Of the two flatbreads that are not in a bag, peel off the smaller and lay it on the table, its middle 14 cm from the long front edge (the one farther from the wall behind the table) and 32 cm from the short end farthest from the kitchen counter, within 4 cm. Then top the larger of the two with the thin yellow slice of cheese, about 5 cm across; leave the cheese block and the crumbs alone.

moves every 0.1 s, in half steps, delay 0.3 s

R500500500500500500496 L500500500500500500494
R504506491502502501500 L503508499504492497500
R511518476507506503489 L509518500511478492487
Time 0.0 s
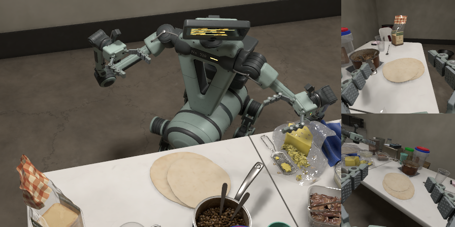C543 R474767594570507429429500430116e430840673 L597780545410507457456480588116e664846618

R518528462512510503500 L514524498516470490500
R524534454514514504483 L514526498516468490481
R525540447515514505500 L514528498516470490500
R525540446515514505493 L513526500517470488490
R527542442517516506500 L512526499517468488500
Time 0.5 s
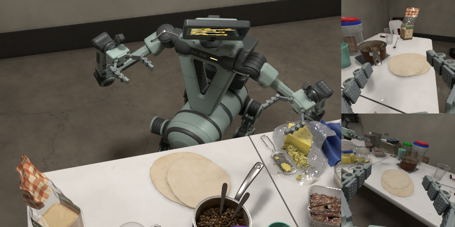C543 R477771588566513426425503434102e429839672 L599784544419516443441476577107e666846621

R527542442517516506490 L513526500516468490492
R526542444517516506500e511488463 L514526498516470490500
R526542444517516506490 L514528498517470488492
R526542444517516506500 L513526500517470488500
R526542444517516506491 L513526500517470488493
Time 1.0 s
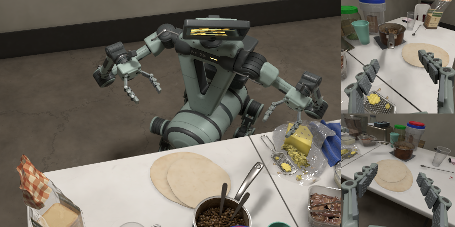C543 R485783572554529421416508446083e430835666 L603792544442534426418473551084e670842626

R528542445515516505500 L513526500518468491500
R526542444515516505491 L513526500516468490493
R526542444516516508500 L514526498517470488500
R526542444516516508491 L515524496517470488492
R528542445517516506500 L514524498517470488500
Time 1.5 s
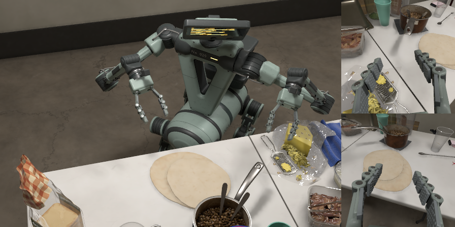C543 R492794557540544420409511461067e434831654 L607799544470551419405476520071e674832623

R526542444517516506490 L512524499519468489492
R526544444517516506500 L511526501518468491500
R525546446517516506492 L511524501516470490493
R522548448515514505500 L512524499517470488500
R519550449514512504500 L511524496517468488497
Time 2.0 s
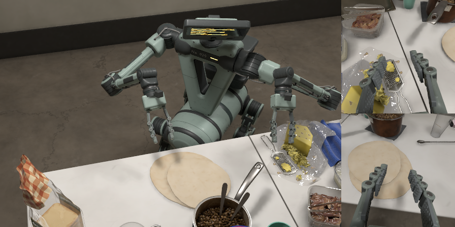C543 R500806541525559423403510476047e443825641 L611806543501566424402486487053e676817614

R516552452508508502500 L514536493513474491500
R514554456502504501500 L522556486509484495500
R510550465 L523566480504492497500
R506540474500500500500 L518560475
R503524484 L511540481e509512519
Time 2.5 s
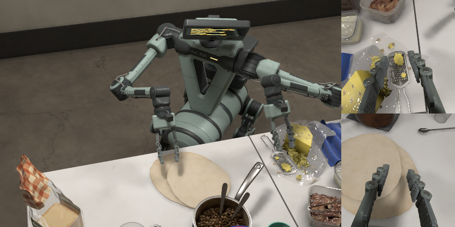C543 R505820527515568429401509488041e454822630 L615815542526574438408499460045e673804603

R501512494 L503516493e507500512
L500502500e504498506
Re504506500 Le500502500
hold
hold
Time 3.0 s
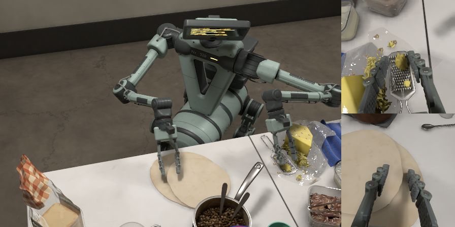C543 R506828522515569429401509488041e457825629 L618826538528574439409500458045e675807608

L500500500
hold
R500502500 L501504498
R499516497 L501516494502500501500
R497528496 L501526489e501510503
R497528496 L500528491e502512505
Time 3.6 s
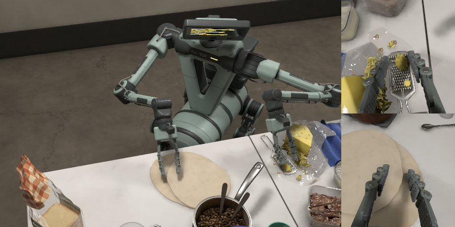C543 R506828522515569429401509488041e457826629 L618826538528574439409500458045e675808608

R500522500 L500522496e502508505
R500512500 L498510499500502500500
hold
L500500500
L500502500500500500483
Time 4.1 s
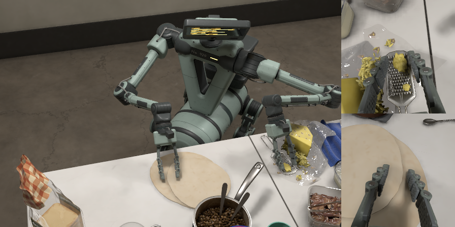C543 R506833521515568429401509488041e457829630 L618832536528575439409500458045e675809609

hold
hold
hold
hold
hold
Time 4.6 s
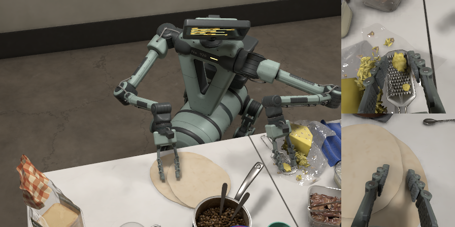C543 R506833521515568428401509488041e457829630 L618832536527575439409500459045e675810609

hold
hold
L500496500
L500482500
R500506500502500501460 L500464500
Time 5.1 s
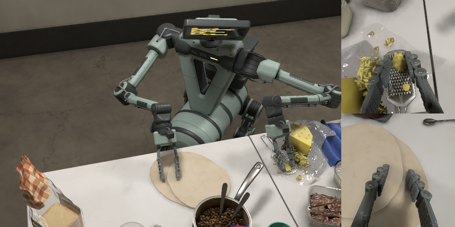C543 R506833521515568428401509488041e457829630 L618832536527575439409500459032e675810609

R501506498502500501460 L496448503
R501506498500500500460 L497440507
R499508497 L496442509
R501506498503500499465 L496452509
R498506499 L497474505
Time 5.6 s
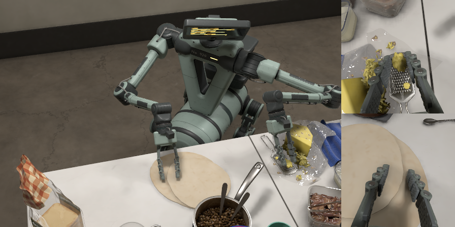C543 R506833521514568428401508488041e458829630 L618825536527575439409500459032e674808607

L500492500
hold
hold
R498504499
R498498499
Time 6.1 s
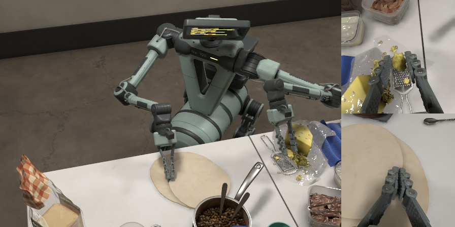C543 R506833521515568429401509488001e458829630 L617815538527575439409500459032e673805603

R497484501
R494464499
R486440498
R477428498
R473430496
R477444498
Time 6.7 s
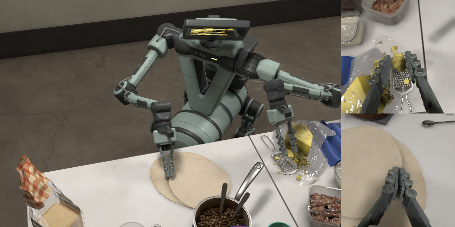C543 R506830521515569429401509488001e457827629 L617815538527575439409500459032e673805603

R487468499
hold
hold
hold
R500500500
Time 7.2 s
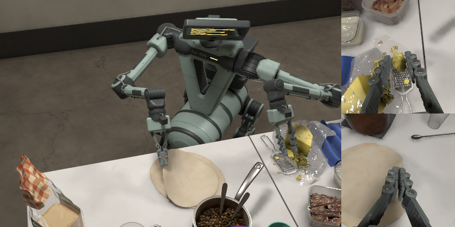C543 R500814520515569429401509488001e456817627 L617815538527575439409500459032e673805603

R487494499 L487500500500502500500
R464480496 L457498502500508500500
R439468493 L429494504500514500500
R420464491 L409492506500518500500
R410472489 L397492503500520500500
R406484489497500501500 L394496501499520502500e451432448
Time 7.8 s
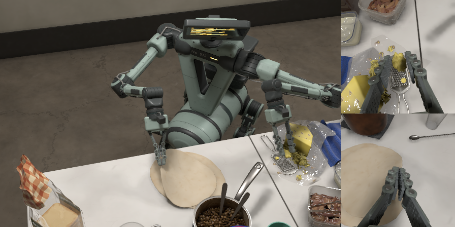C543 R497812520515569429401509488001e455816627 L613815538526575439408500461032e672802601

R406502489498500504500 L394498501501522503500
R408520490497500505500 L394500499501522503500
R410530489497500505500 L394500495499522502500
R412542490497502505500 L393504492500524500500
R416546491497502505500e490520513 L395508488502524501500
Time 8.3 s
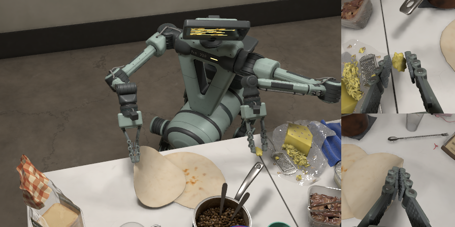C543 R472807517514569429401508488001e449810631 L585813539515575435402501478032e660783587

R416548491497500505500 L396508486501522503500
R418544490497500505500 L395510484499522502500e430454476
R425546491 L394512481499524502500e428458479
R437544493500502504500 L397514478499524502500
R452538495 L401518476499522502500
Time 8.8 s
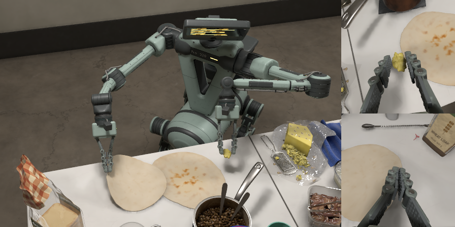C543 R448818514511568427401503487001e445814635 L556815536502575434400501498032e640768576

R460536497499500502500 L407516476499520502500
R464536496 L425514480499518502500
R473528496 L449510487499514502500
L477504492
R498502499 Le502508496
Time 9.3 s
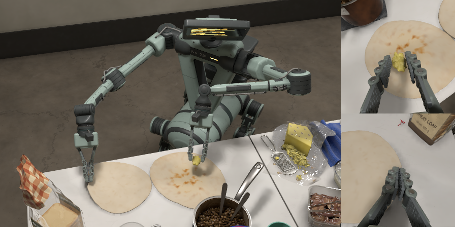C543 R431830512509568427401500487001e445815635 L529819530489575435402501518032e620760570

R500500500
L500500500
R500500500500500500531 L501504498
L506516492
L509528486
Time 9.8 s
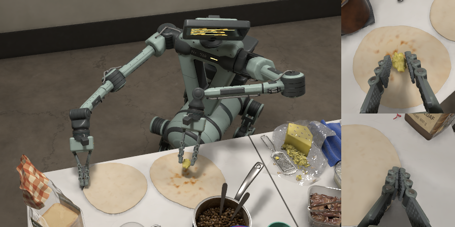C543 R428833511509568427401500487001e445815635 L522820529484575435403500524032e616761568

L509534485
L509532486e505506498
L507526490e501494503
R498488504 L503518493e499494502
R491466509 L502516496
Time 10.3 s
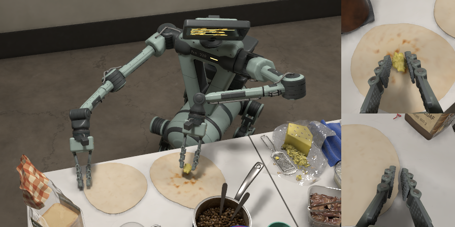C543 R428833511509568427401500487019e445815635 L523826526484575435403501524032e617764567

R485446517500500500503 L503514499
R485438528 L503514499
R484434539500500500509 L501510498500500500521
R485434546 L500504500
R485438550500500500510
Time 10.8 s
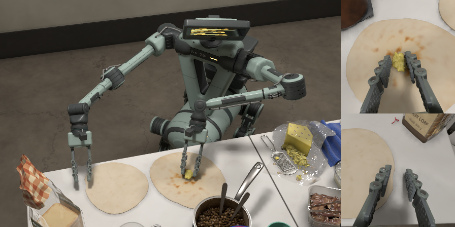C543 R426827513509568427401500487032e443812636 L525831524484575435403500524032e616763567

R486438553 L500500500
R488442550501500498504
R489450543
R492466532 L501492503
R496484514 L502472510
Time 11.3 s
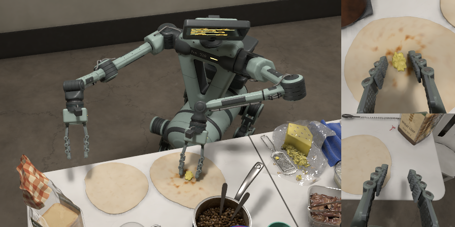C543 R422809526508567427401499488046e435808644 L525833524484575435403500524053e616764567

R499496502 L503452517
R500500500 L505440522
L507434532
L509430542e517474519
Re504506495 L510430549e517476519
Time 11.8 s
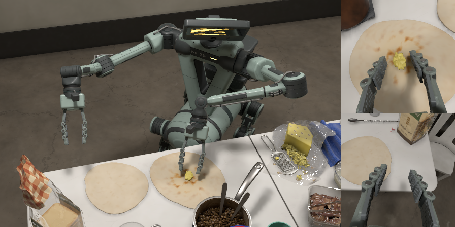C543 R420801533509568427401500488050e432805647 L525827526484575435403500524053e618761568

L512432550
L509440546
L507452537
L506468525
L504486511
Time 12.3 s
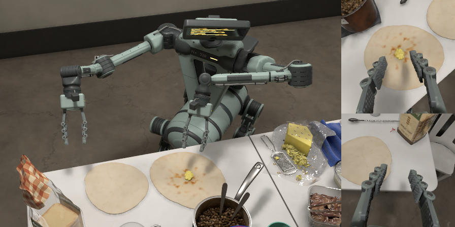C543 R420801533509568427401501488050e433806647 L528808538484574435403500524053e622754574

hold
L498500499
hold
hold
hold
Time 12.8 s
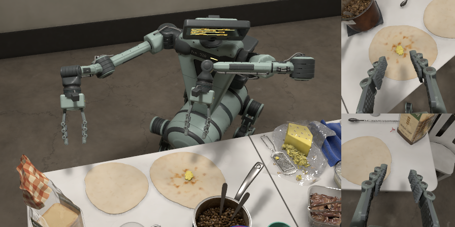C543 R420801533509568427401500488050e433806647 L529800544484575435403500524053e624750577

hold
hold
hold
hold
hold
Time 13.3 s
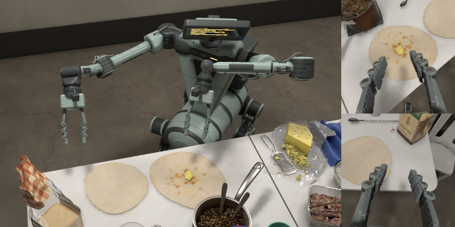C543 R420801533509568427401500488050e433806647 L529800544484575435403500524053e623750577

hold
hold
hold
hold
hold
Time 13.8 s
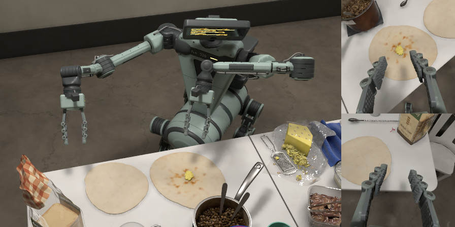C543 R420801533509568427401500488050e433806647 L529800544484575435403500524053e623750577

done
